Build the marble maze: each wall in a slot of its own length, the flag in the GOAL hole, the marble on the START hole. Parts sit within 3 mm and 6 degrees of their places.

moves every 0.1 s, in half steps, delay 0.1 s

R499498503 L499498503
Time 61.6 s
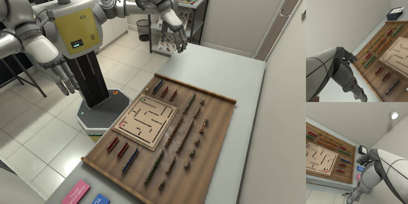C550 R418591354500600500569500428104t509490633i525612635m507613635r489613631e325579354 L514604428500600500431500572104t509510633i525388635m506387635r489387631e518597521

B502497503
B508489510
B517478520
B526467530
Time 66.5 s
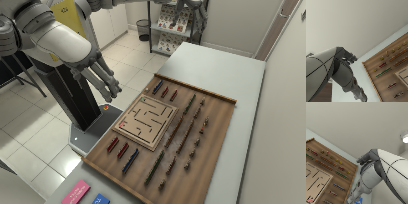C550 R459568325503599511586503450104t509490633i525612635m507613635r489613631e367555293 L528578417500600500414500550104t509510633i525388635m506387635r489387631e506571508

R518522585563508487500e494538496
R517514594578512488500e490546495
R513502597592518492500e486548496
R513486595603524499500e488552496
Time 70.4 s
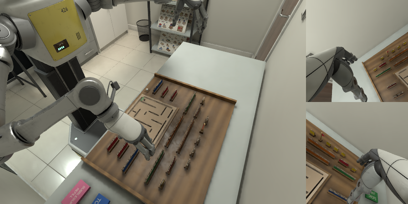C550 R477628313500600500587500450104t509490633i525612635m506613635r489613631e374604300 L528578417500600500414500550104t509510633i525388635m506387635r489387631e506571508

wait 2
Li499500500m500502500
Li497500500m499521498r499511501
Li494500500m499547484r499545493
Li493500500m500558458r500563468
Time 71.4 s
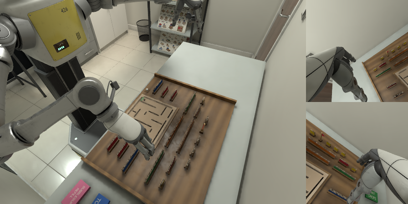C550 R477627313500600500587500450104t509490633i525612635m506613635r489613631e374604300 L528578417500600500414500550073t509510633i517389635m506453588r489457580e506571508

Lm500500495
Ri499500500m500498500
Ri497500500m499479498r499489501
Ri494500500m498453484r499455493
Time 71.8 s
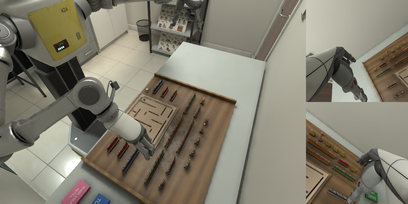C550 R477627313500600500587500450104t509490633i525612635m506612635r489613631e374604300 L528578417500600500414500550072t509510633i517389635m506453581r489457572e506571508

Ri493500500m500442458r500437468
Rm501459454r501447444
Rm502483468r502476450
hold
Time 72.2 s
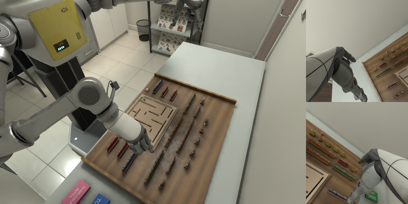C550 R477627313500600500587500450075t509490633i517612635m506550597r488548599e374604300 L528578417500600500414500550072t509510633i517389635m506453580r489457572e506571508

Rm500499493
Rt500502501i499500500m500500495r500501498 Lt500498501i499501500
R497498503t501506501i500496501 L497500499t501494501i499504501
R495500504t502509501i500493501 L497506492t501491501i499507501
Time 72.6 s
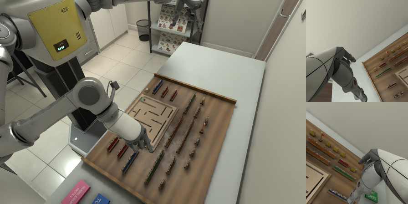C550 R477627313500600500587500450072t509490633i517610635m506547582r489543572e374604300 L528578417500600500414500550072t509510633i517390635m506453580r489457572e506571508

R489504506t502510500i500490500 L498516482t501490500i500507499
R484510508i500490499 L498528469i500505499
R479514511i500491499 L497542454i500503498
R473520515t501502499i500491500 L499556441t500498498i500504499
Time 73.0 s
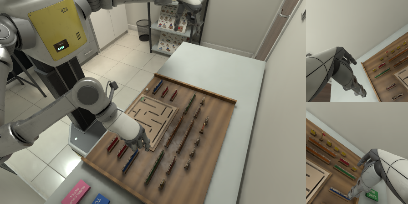C550 R475629314500600500587500450054t511502635i516599635m507547581r489544572e372605300 L528581413500600500414500550054t511498635i516401636m506453580r489457572e506573505

R468526519t501505500i500490500 L499570429t501494500i500507500
R463530521t502509500i500489500 L499580416t501491500i500510500
R459534522t502510500i500489500 L499592408t502490500i500511500
R456538525t502511500i500489500 L497604404t502489500i500511500
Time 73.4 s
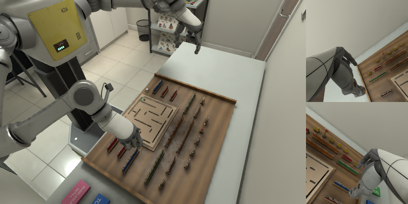C550 R470634318500600500587500450043t511507634i517586635m507547581r489544572e367609300 L528595399499600501414499550045t512493634i516409635m506453580r489457572e507581494

R456540525t502510500i500489500 L499612401t502489500i500511500
R458540525t502509500i500489500 L499616401t501491500i500511500
R458540525t501508500i499494500 L499614403t501493500i500511500e477550419
R456540527t501508500i499496500 L499614403t501493500i500510500
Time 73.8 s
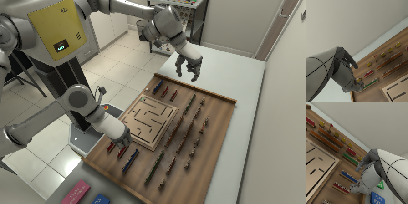C550 R461642323500600500587500450024t514520634i517573635m507547580r489544572e359614302 L528618379499600501414499550025t514480634i516422636m506453580r489457572e504593477

R456538525t501509500i500497500 L500608405t501492501i500506500
R458536525t500504500i500499500 L500600405t501491501i500504500
R463530523t500503499i501493498m500500499r500500499 L500586413t500499500i501505499r500499499
R467526522t500500501i500499500m500501500r500499500 L500574424t500495498i501509498m500500498r500499498
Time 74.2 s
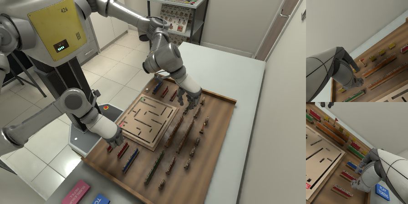C550 R452650327500600500587500450012t515529634i516568635m507547580r489544572e350619304 L528640359499600501414498550012t515471635i516432636m507453580r489457572e497601460

R472520518t501503500m500501500e481508506 L501560439t501497500i499500500m500499500r500500499
R478516516t501504501m500500501e484504503 L501546453t501496500i500501500
R485512511t500503499i500498499m500499500 L502530468t501493499i501504499m500500499r500500498
R491506510t500507498i501492498m500499498r500501498 L500520481t500499500i500497500m500500501r500500501
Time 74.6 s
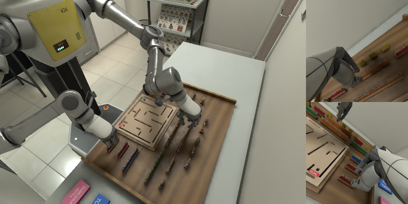C550 R447655331500600500587500450010t515532634i517567635m507548580r489543572e345621306 L528653345499600501414499550006t516466634i517435635m507453580r489457571e489605446

R494502506t500502500i500499500m500500499r500501500 L501510491
Rt500500501i500503501 Lm500500501
Ri499505501m500500501
Rm500500501 Lt500501500
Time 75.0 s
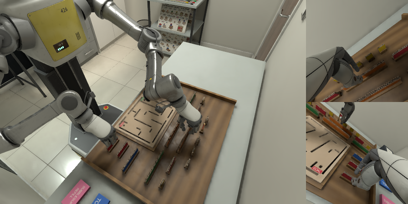C550 R445656332500600500587500450005t516535634i517565635m507547579r489544571e344622306 L528657341500600501414499550006t516465634i517433635m507453581r489457571e487605442

hold
hold
R501498502
R501498504 L497496505
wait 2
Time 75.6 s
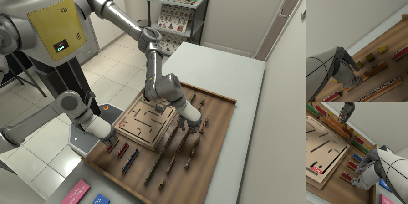C550 R445656332500600500587500450007t516534635i517567635m507547580r489544571e344622306 L528656342500600500414500550007t516466634i517433635m507453580r489457572e487606443

L499496503
hold
R499502503 L499500503
R501514502 L503514503
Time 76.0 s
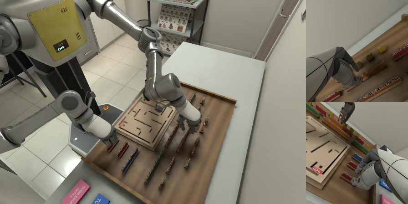C550 R445656332500600500587500450007t516534635i517567635m507547580r489544571e344622306 L528656342500600500414500550007t516466634i517433635m507453580r489457572e487606443

R500526500t500503500i500499500 L505528503t500498500i499500500
R500530500t501506500i500496500 L503530503t501496500i500503500
R500526500t501506500 L499524504t501496500e494506494
R499514503t501505500i501496500 L497514503t501496500i501504500e496502495
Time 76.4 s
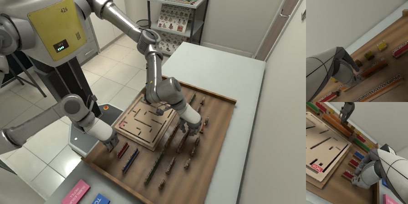C550 R446662331500600500587500450002t516538635i517565635m507547580r489544571e343624307 L529662342500600500414500550003t516463634i517434635m507453580r489457572e486607442

R499506503t501505500i501496500 L499508504t500496500i500504500e496502493
Rt501505500i501496500 Le496500493
Rt500500499i500496500 L499498503t500497500i500504500
Rt501503499i500499500 Lt500501500i501504500
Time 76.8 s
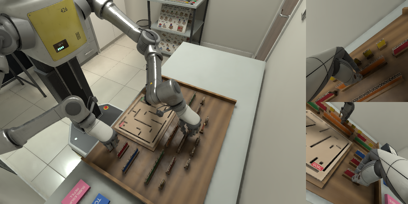C550 R446663331500600500587500450000t517542635i518561636m507547580r489544571e343625308 L529663342500600500414500550000t517460634i517439635m507453580r489457572e486608442

Rt501508497i501495498m500500499r500500499 Li501504500
Rt501513496i501490496m500500496r500500497 Lt500496499i500502499r500500499
Rt502515495i502488495 Lt501489497i500506497m500500497r500500497
Rt502514496m500500496r500500497 Lt502485495i502510496
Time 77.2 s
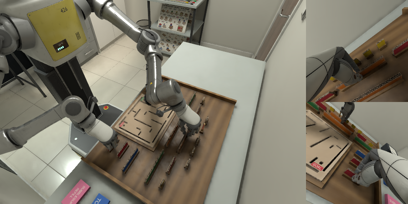C550 R446664331500600500587500450000t517542634i517559635m507547578r489544570e343625308 L529663342500600500414500550000t517460634i518441635m507453580r489457571e486608442

Rt501514495i502489496m500500497r500500497 Lt501487496i502511496m500500496r500500497
Rt501514495m500500497r500500497 Lt501488496m500500497r500500497
Rt501514495m500500497r500500497 Lt501489496m500500497r500500497
Rt501513496m500500497r500501497 Lt501489496m500500497r500500497
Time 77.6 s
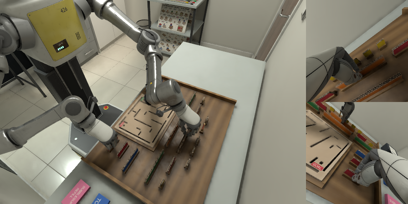C550 R446663331500600500587500450000t517543634i518559635m507547574r489544566e343625308 L529663342500600500414500550000t517457634i518441635m507453575r489457567e486608442

Rt501513496m500500497r500501497 Lt501489496m500500497r500499497
R501494502t501513496m500500497r500501497
R499480503t501514495m500500497r500501497 Lt501489496m500500497r500499497
R501462508t501514495m500501497
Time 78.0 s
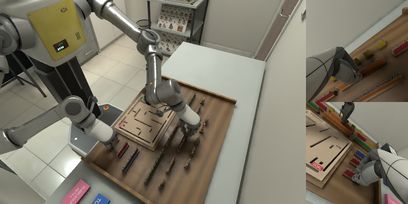C550 R446663331500600500587500450000t517543635i518559635m507547570r489545562e343625308 L529663342500600500414500550000t517458634i518441635m507452572r489456563e486608442

R504440526t501513495r500501499 Lt501489496m500500497r500499498
R511430553503500501500t501513495
R518446591505500503500t501513495i502488495e587512509 Lt501489496m500499498r500498499
R522470617508500504500t501513495
